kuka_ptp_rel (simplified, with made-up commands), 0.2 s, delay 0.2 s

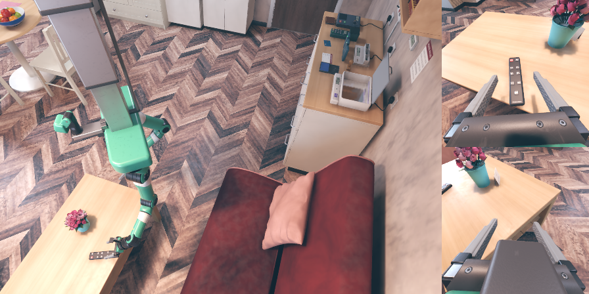R joints -12 -50 115 1 -12 11, 178 -161 563, 78 17 -60, 8 -98 -17, 80. L joints 53 -4 89 -128 70 -81, 334 339 552, 76 -23 -61, -28 -96 0, 80. Torso joints 62. Base. Camera -133 997 2269, -22 -53 -82, -93 36 1

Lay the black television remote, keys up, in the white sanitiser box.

R: PTP_REL {A1 -0.02, A2 0.03, A3 0.01, A4 -0.08, A5 -0.04, A6 0.09}
L: PTP_REL {A1 -2.04, A2 1.62, A3 -5.50, A4 1.01, A5 -3.96, A6 -2.02}
